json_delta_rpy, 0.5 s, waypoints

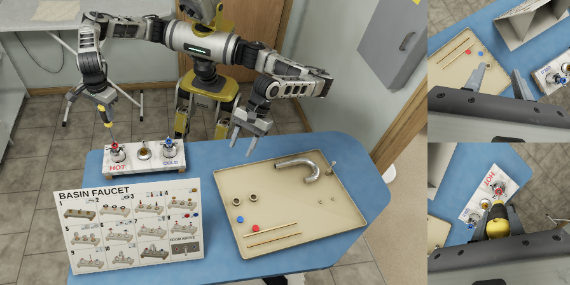R 541 -150 293, 0 0 -100, -14 -99 0, 31. L 498 319 297, 46 -11 -88, -24 -97 0, 50. Base. Camera 1108 426 1040, -61 -20 -76, -36 93 5

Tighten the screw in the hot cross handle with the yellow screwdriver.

{"right": {"position": {"x": 0.7, "y": -2.1, "z": 0.0}, "rotation": {"roll": 0.0, "pitch": 0.0, "yaw": 61.3}, "grip": 0.20}, "left": {"position": {"x": -0.7, "y": -0.9, "z": 0.4}, "rotation": {"roll": -0.4, "pitch": 0.5, "yaw": 0.2}}, "base": {"forward": 0.0, "left": -0.1, "turn_left": 0.0}}
